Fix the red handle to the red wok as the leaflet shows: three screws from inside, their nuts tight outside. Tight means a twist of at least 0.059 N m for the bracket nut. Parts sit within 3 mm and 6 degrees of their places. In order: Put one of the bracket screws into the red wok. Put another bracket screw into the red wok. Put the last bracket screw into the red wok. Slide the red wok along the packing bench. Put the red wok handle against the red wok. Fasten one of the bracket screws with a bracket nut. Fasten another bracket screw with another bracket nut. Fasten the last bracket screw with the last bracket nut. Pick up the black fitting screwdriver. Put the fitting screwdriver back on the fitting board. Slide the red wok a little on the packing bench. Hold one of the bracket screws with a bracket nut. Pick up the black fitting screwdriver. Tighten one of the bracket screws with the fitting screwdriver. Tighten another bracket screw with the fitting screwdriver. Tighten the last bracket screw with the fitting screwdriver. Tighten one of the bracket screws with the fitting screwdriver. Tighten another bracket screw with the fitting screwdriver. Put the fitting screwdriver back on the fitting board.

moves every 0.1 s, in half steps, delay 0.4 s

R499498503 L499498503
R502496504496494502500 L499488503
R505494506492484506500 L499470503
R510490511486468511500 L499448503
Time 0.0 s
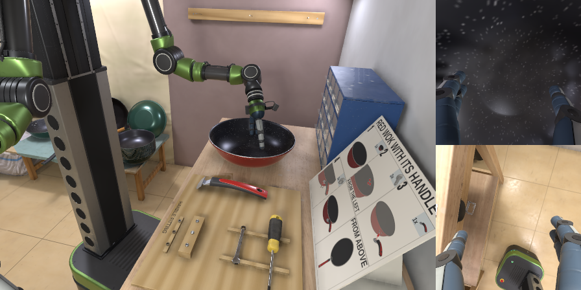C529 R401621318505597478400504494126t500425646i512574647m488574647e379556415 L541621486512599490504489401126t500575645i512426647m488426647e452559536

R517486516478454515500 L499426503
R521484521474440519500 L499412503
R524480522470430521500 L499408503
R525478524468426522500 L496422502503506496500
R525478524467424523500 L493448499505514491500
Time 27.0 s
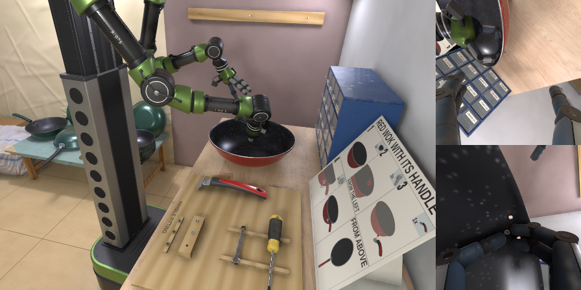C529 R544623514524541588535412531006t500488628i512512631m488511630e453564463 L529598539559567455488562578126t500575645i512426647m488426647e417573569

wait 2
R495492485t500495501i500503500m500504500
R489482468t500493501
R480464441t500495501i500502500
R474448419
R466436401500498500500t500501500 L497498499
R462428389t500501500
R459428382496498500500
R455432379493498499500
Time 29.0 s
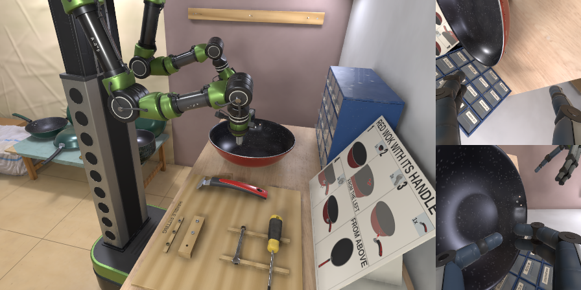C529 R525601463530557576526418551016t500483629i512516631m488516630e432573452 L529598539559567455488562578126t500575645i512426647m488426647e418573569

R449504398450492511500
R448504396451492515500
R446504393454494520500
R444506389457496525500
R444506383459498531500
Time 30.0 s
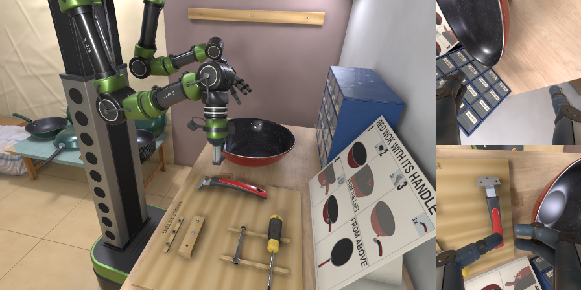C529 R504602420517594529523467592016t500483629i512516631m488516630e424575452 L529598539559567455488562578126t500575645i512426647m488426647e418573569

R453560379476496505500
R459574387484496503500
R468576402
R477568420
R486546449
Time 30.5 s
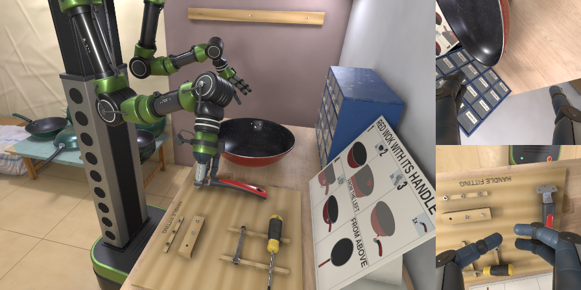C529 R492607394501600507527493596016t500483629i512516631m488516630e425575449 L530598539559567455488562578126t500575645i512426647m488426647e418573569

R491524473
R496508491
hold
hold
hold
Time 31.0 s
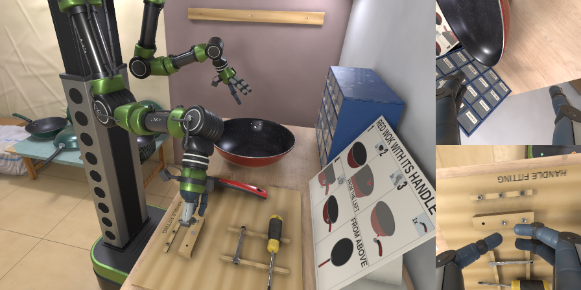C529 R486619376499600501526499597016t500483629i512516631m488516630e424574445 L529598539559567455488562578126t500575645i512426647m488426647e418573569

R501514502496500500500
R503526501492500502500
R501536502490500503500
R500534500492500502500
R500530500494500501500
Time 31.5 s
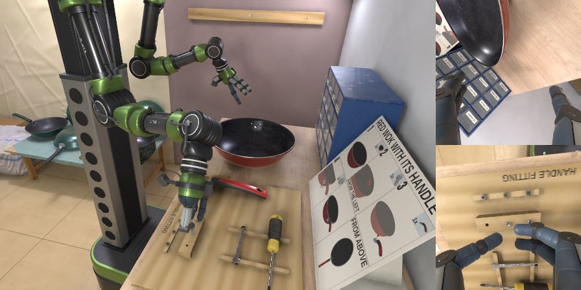C529 R486622374500600500526500597016t500483629i512516631m488516630e424574445 L529598539559567455488562578126t500575645i512426647m488426647e418573569

R498526501
hold
R499508503
hold
hold
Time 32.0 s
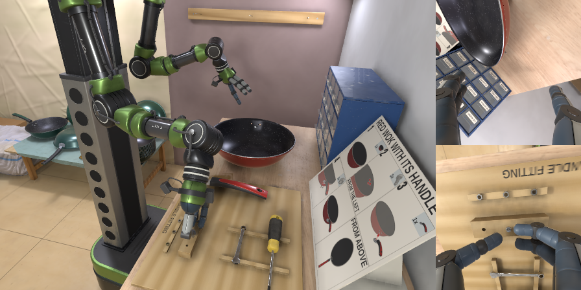C529 R486628373498600495526505597016t500483629i512516631m488516630e423575446 L529598539559567455488562578126t500575645i512426647m488426647e418573569

hold
hold
R500500500
hold
hold
Ri500501500
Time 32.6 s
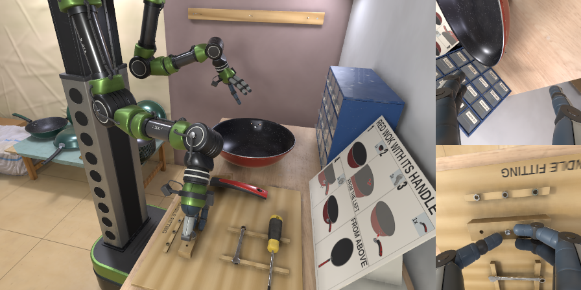C529 R486630374498600494526506596015t500483629i512515630m488516630e423575446 L529598539559567455488562578126t500575645i512426647m488426647e418573569

hold
hold
Rt500505500i500496500m500495500
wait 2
Rt500501500i500499500m500499500
Rt500503498i500498499m500498499
hold
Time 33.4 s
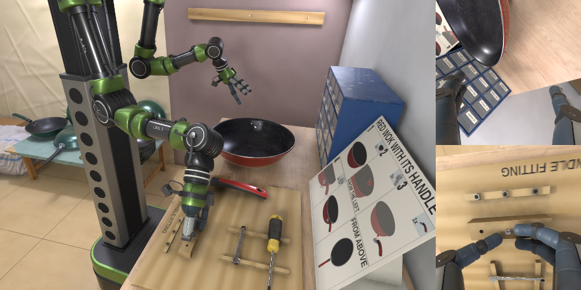C529 R486630373498600494526506596015t500483629i512516630m488516630e423575446 L529598539559567455488562578126t500575645i512426647m488426647e418573569

Rt500502499
Rt500501500i500499500
hold
Rt500501502i500498501m500498501
Rt500503502i500496501m500496501
hold
Ri500500501m500495500
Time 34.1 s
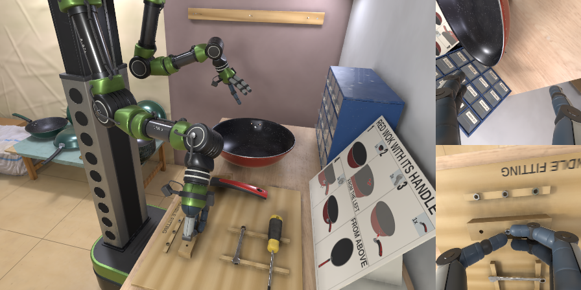C529 R486630373498600494526506596003t500490628i512510629m488510629e423575446 L529598539559567455488562578126t500575645i512426647m488426647e418573569

Rt500501499i500499499m500500499
Rt500502498i500498498m500500499
hold
R499500503t500503499i500496499m500499500
Ri500496499
R499498503
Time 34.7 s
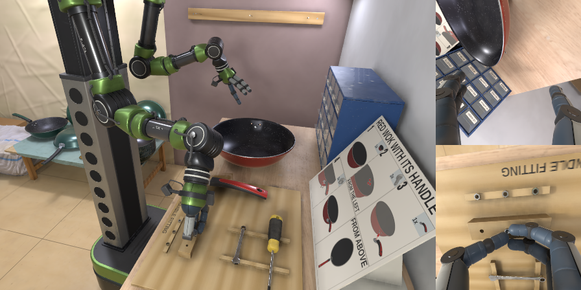C529 R486630373498600494526506596000t500492630i512509631m488505630e423575446 L529598539559567455488562578126t500575645i512426647m488426647e418573569

R498496501
R498494501
R498492501
R498490501
R498490501
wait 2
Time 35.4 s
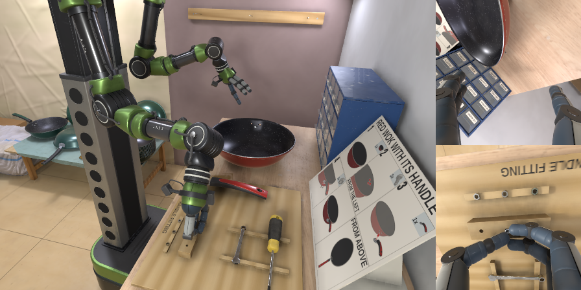C529 R486629374498600494526506596000t500493629i512510632m488505630e423575446 L529598539559567455488562578126t500575645i512426647m488426647e418573569

hold
hold
R498486501
R500474504500502500500
R505456515502506499500
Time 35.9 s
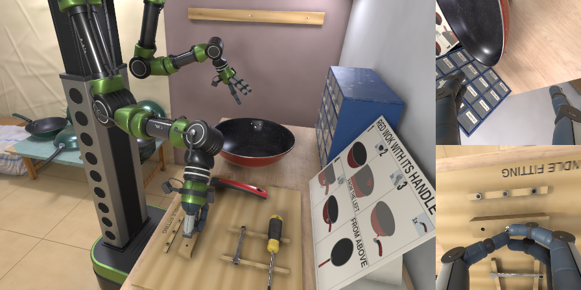C529 R486628374498600494526506596000t500493629i512510632m488505630e423575446 L529598539559567455488562578126t500575645i512426647m488426647e418573569

R512442530502514499500
R522422550505522497500
R530408568507530497500i500495497
R539406586513530496500
R546414600518526491500
R552432613520512482500
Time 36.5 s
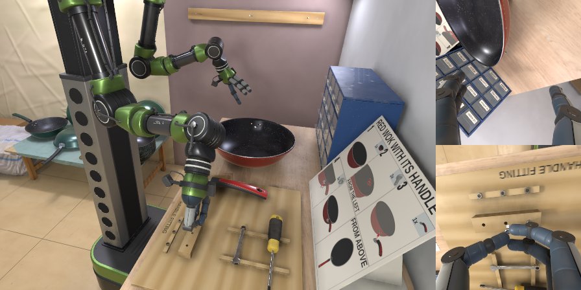C529 R487622375499600495529505596000t500493629i512510632m488505630e424575446 L529598539559567455488562578126t500575645i512426647m488426647e418573569

R558448621520498473500
R558468625524488466500
R558480625529486464500
R558490621536488465500
R559494618541492469500
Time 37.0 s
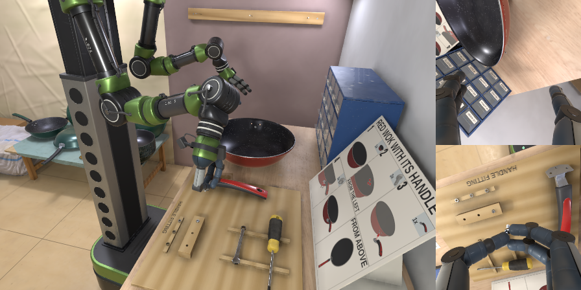C529 R495605392504600503545496589000t500493630i512509631m488505630e429573447 L530598539559567455488562578126t500575645i512426647m488426647e418573569

R559496614544494472500
R557496610546496476500
R555496609550498480500
R554496607550500485500
R553496605553500490500
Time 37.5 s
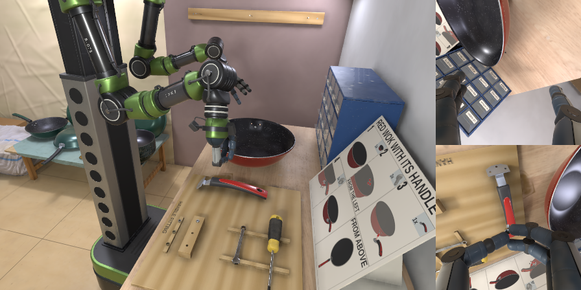C529 R508601417525594523535469589000t500493630i512509631m488505630e426575451 L529598539559567455488562578126t500575645i512426647m488426647e418573569

R554496603553500495500
R555498605554500501500
R555500605552498506500
R556502606550496511500
R556506611548492517500
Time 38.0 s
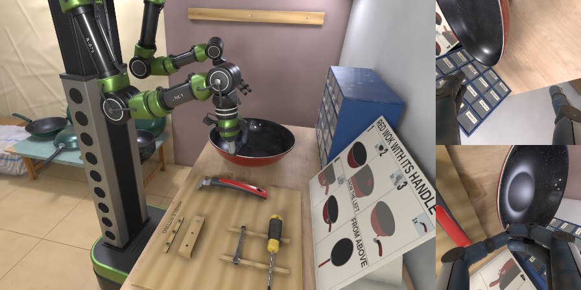C529 R520600439536578551528438574000t500493630i512509631m488505630e428574451 L529598539559567455488562578126t500575645i512426647m488426647e418573569

R556512615543490519500
R555520618538490519500
R550532622531492514500
R546546627523496507500
R539558628
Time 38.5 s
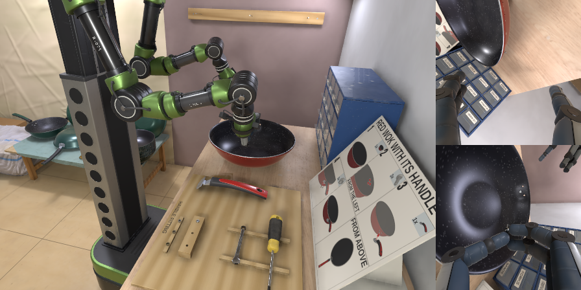C529 R532600461532557576530418549000t500493630i512509631m488505630e438571451 L530598539559567455488562578126t500575645i512426647m488426647e418573569

R535566623
R526564610
R522556592
R513538560
hold
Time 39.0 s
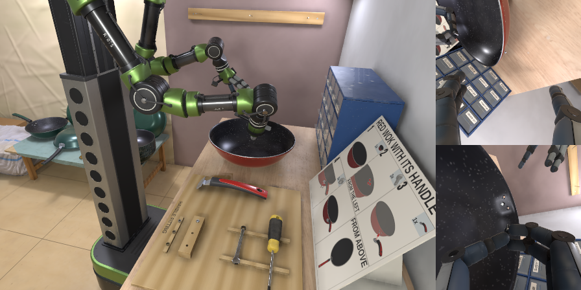C529 R542607486523542588536413533000t500493630i512509631m488505630e449566454 L530598539559567455488562578126t500575645i512426647m488426647e417573569

hold
hold
hold
R479502517502500499500
R463504533
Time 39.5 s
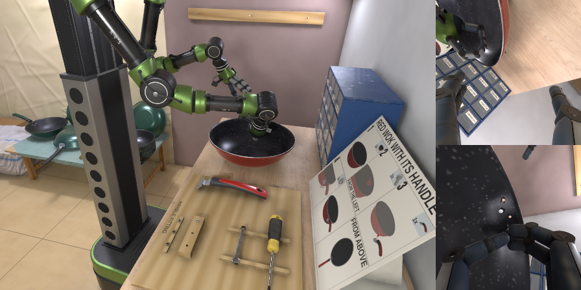C529 R546616503523542588536412532000t500493630i512509631m488505630e454564459 L530598539559567455488562578126t500575645i512426647m488426647e417573569

R453504545
R456504543
R471504536
R484506528
hold
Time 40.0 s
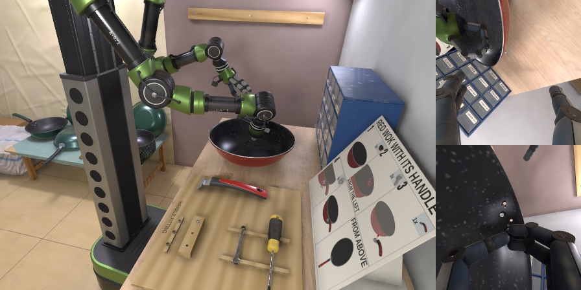C529 R544618505523541588535412532000t500493630i512509631m488505630e452565460 L530598539559567455488562578126t500575645i512426647m488426647e417573569

R497502508
hold
hold
hold
R501500502
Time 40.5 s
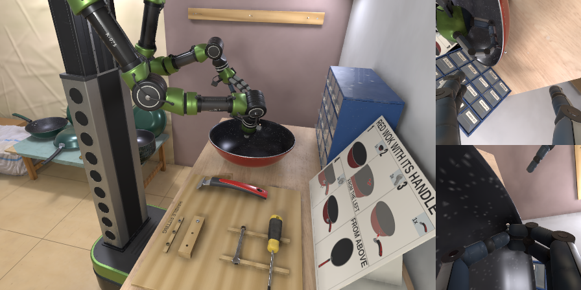C529 R539619512523541588535412532000t500493630i512509631m488505630e447568463 L529598539559567455488562578126t500575645i512426647m488426647e418573569

R502502504
R503502505
R503502505
hold
R499498503
hold
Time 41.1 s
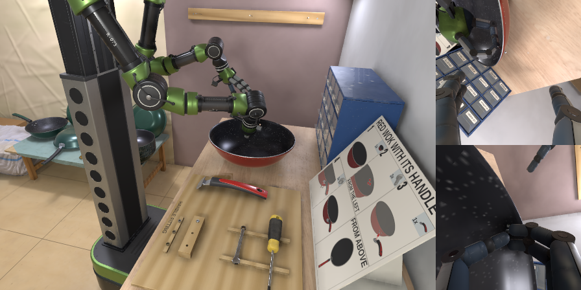C529 R539619513523541588535412531000t500493630i512509631m488505630e447567463 L529598539559567455488562578126t500575645i512426647m488426647e418573569

hold
hold
R497500504
R498502505
hold
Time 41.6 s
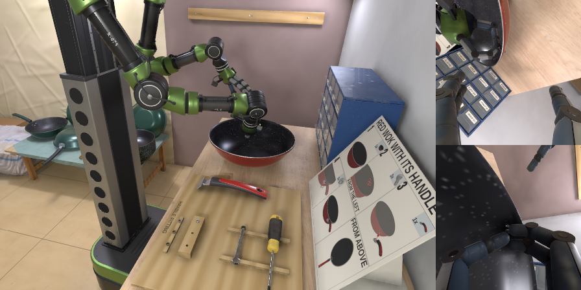C529 R540619514523541588535412531000t500493630i512509631m488505630e448567463 L530598539559567455488562578126t500575645i512426647m488426647e418573569

R497500504
hold
hold
hold
R498500505
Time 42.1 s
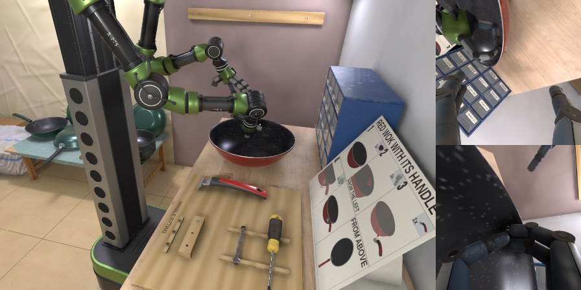C529 R540620514523541588535412531000t500493630i512509631m488505630e448567463 L530598539559567455488562578126t500575645i512426647m488426647e418573569

R498502510
hold
hold
hold
hold
Rt500501499i500498499
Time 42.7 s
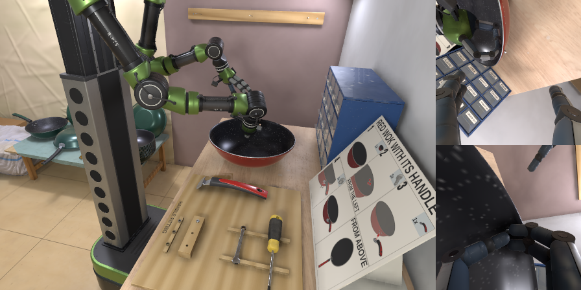C529 R540620515523541588535412531000t500493630i512509631m488505630e448567464 L530598539559567455488562578126t500575645i512426647m488426647e418573569

Rt500500499i500499500
Rt500498500i500502500m500502500
Rt500497500i500503500m500503500
Rt500495500i500505500m500505500
Rt500495500i500503499m500506500
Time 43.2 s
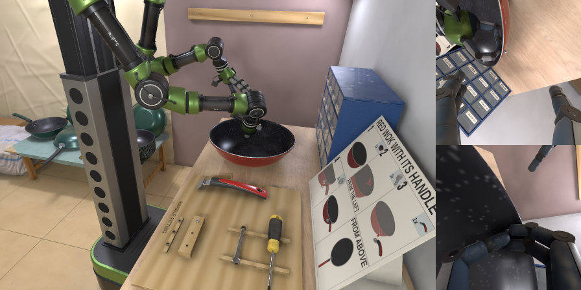C529 R540620516523541588535412531000t500493630i512509631m488505630e448567464 L530598539559567455488562578126t500575645i512426647m488426647e418573569

Rm500505501
hold
Ri500499500
hold
hold
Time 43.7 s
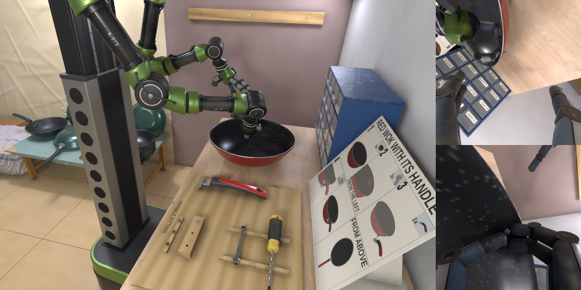C529 R540620516523541588535412531006t500488629i512513631m488509630e448567464 L530598539559567455488562578126t500575645i512426647m488426647e418573569

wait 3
R495492485t500497500i500504500m500504500
R492484469
R485468441t500497500
R481454418
R477444398
R476438385
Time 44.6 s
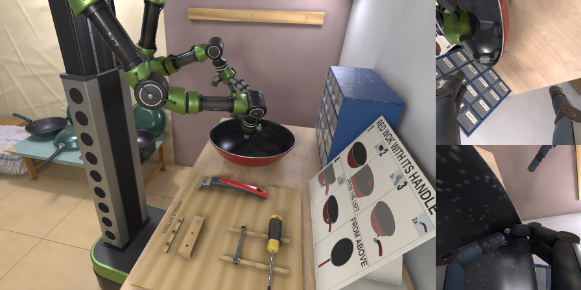C529 R540620515524541588535412531011t500485629i512514631m488514631e448567464 L530598539559567455488562578126t500575645i512426647m488426647e418573569

R472438378497500499500
R469442375493498499500
R462450374484500494500
R458458376476502487500
R452468381469502482500
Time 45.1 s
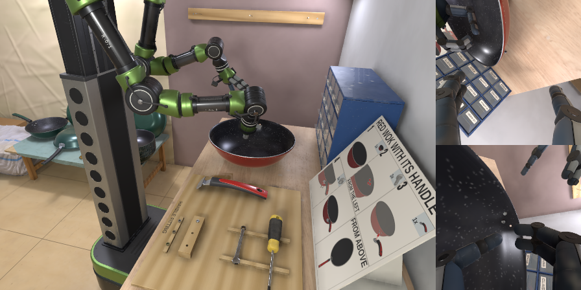C529 R536610497524541588535412532016t500483629i512516631m488516631e443569458 L530598539559567455488562578126t500575645i512426647m488426647e418573569

R450476387463502478500
R449486394457500481500
R450492402455498484500
R451498408452496488500
R453500412452494492500
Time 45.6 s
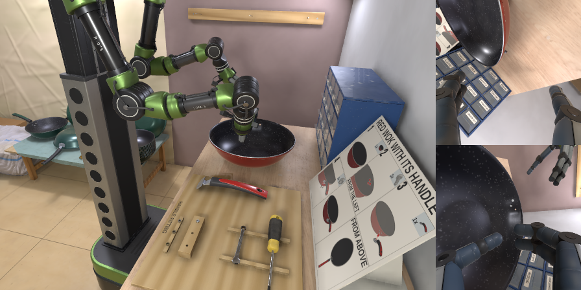C529 R529601472528551581529415543016t500483629i512516631m488516631e436572453 L530598539559567455488562578126t500575645i512426647m488426647e418573569

R452502414450492497500
R454502413451492504500
R451504413451492508500
R452504410452492512500
R449504409452492516500
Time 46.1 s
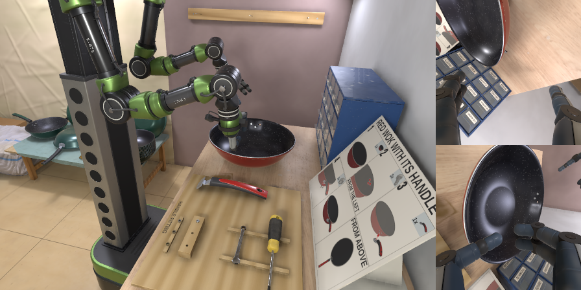C529 R520601453533569565521428566016t500483629i512516631m488516631e426575453 L529598539559567455488562578126t500575645i512426647m488426647e418573569

R450504406455494522500
R448504401457498525500
R446506397458500529500
R443512390462504532500
R443518386466504532500
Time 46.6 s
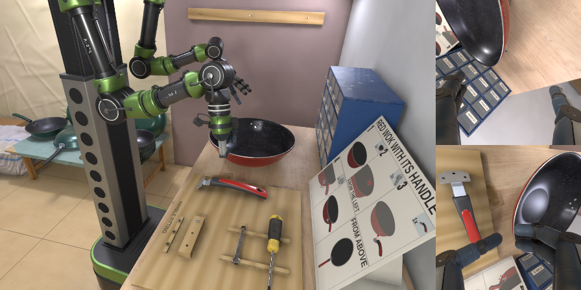C529 R510602435525588540520455587016t500483629i512516631m488516631e423575454 L529598539559567455488562578126t500575645i512426647m488426647e418573569

R444530380469504524500
R447544381472500516500
R453562385477498507500
R461574392484498503500
R470574406
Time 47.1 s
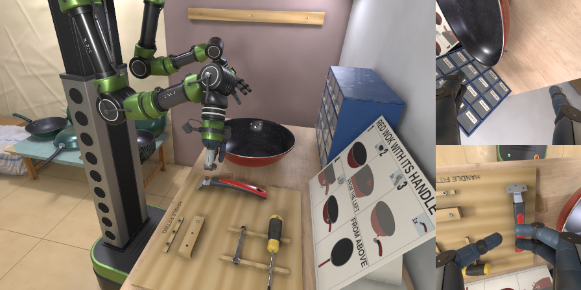C529 R499604413507599515526484595016t500483629i512516631m488516631e424575452 L530598539559567455488562578126t500575645i512426647m488426647e418573569

R476566423
R485544450
R492524475
hold
hold
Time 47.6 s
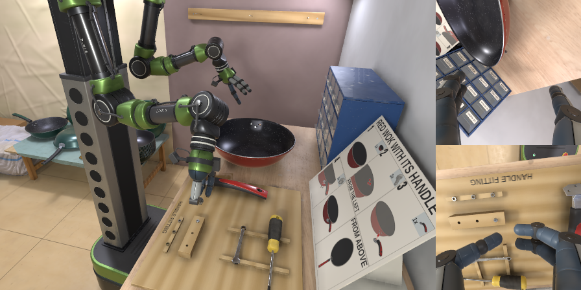C529 R490617388500600501526499597016t500483629i512516631m488516631e422575450 L529598539559567455488562578126t500575645i512426647m488426647e418573569

hold
hold
hold
hold
R499498503
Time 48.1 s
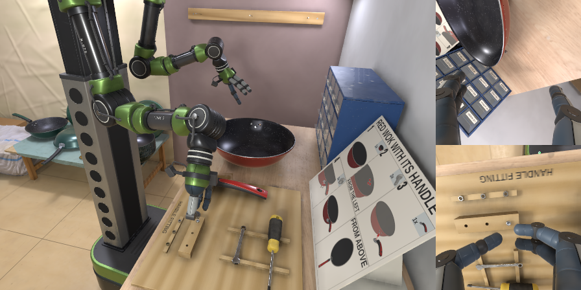C529 R488622383500600500526500597016t500483629i512516631m488516631e422575448 L529598539559567455488562578126t500575645i512426647m488426647e418573569

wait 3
R499514503496500502500
R499528503492500502500
R500536504492500502500
R501534502492498502500
R501530502
R501524502
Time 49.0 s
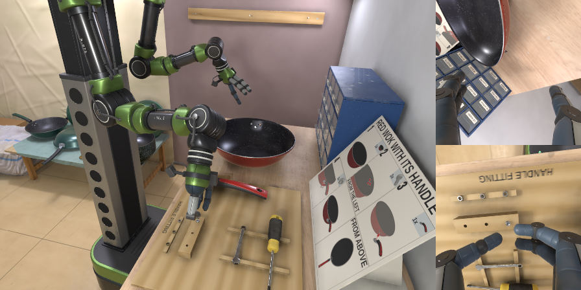C529 R489623383500600499526501597016t500483629i512516631m488516631e422575449 L529598539559567455488562578126t500575645i512426647m488426647e418573569

R499516503
R498508501
hold
hold
hold
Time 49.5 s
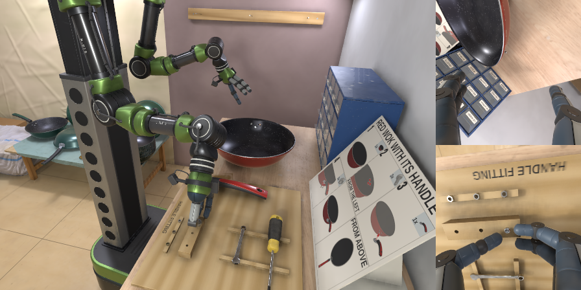C529 R489629384499600495525505597016t500483629i512516631m488516631e421575450 L529598539559567455488562578126t500575645i512426647m488426647e418573569

R497500499
hold
hold
hold
R497500499i500500501
Rt500499501
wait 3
Rt500505500i500495500m500495500
hold
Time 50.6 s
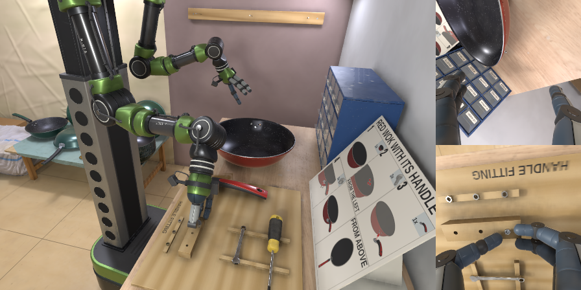C529 R489630383499600495525505597016t500483630i512516631m488516631e421575450 L529598539559567455488562578126t500575645i512426647m488426647e418573569

Rt500505500i500495500m500495500
R498500501t500502499i500498499m500499499
Rt500503499i500498499m500498499
Ri500498499m500498499
Rt500502499
Rt500499501i500500501m500500501
Rt500504501i500496501m500496501
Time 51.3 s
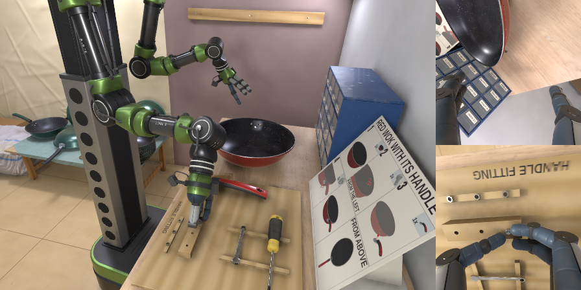C529 R489630383499600495525505597006t500488629i512511630m488511630e421575450 L529598539559567455488562578126t500575645i512426647m488426647e418573569

hold
Ri500495500m500495500
Rt500500499i500499499m500500499
Rt500502498i500497498m500500499
hold
Rm500499499
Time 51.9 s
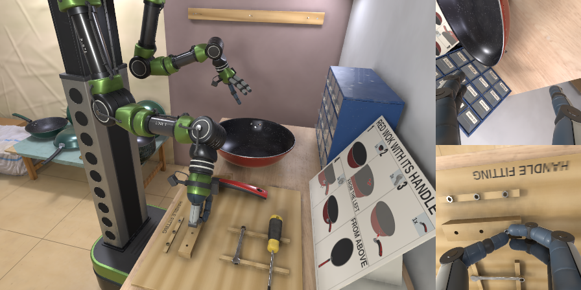C529 R489630383499600495525505597000t500492630i512509631m488507631e421575450 L529598539559567455488562578126t500575645i512426647m488426647e418573569

Rt500503499m500499500
hold
R498496501
R498494501
R498492501
R498490501
R498490501
R498492501
hold
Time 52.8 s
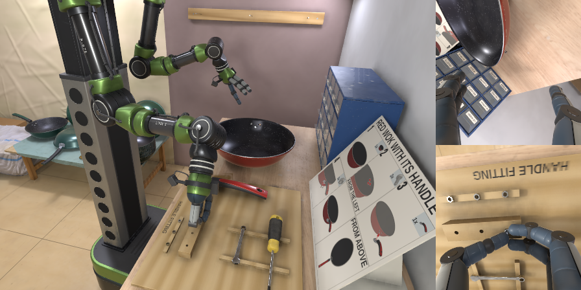C529 R489629383499600495525505597000t500492629i512509631m488506630e421575450 L529598539559567455488562578126t500575645i512426647m488426647e418573569

hold
hold
R498486501
R499474503500502500500
R506458513500508500500i500495498
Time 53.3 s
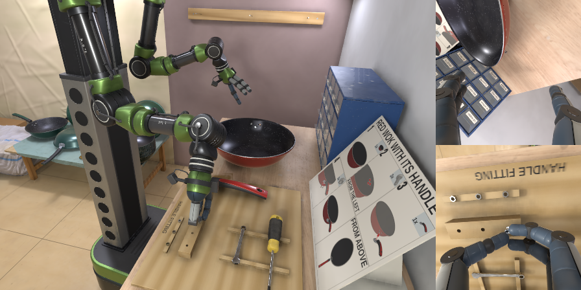C529 R489628383499600495525505597000t500492629i512509631m488506630e421575450 L529598539559567455488562578126t500575645i512426647m488426647e418573569

R513444527502514499500
R524424546504522498500
R535408563507528497500
R546406582512526492500
R554414594515518486500
R561432604517506476500
